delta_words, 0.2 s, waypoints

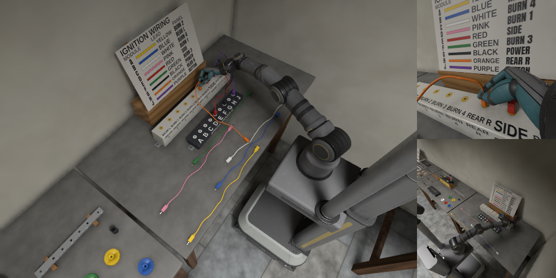R -32 902 869, -52 58 -62, -80 -9 59, 0, tips 15 34 104, 15 45 106, 5 38 52. Base. Camera 1873, 1 85 52, 100 -1 0

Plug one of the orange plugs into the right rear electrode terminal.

R up 4 away 1 tipaway 0t500514494i502483493m500500500 B500500500
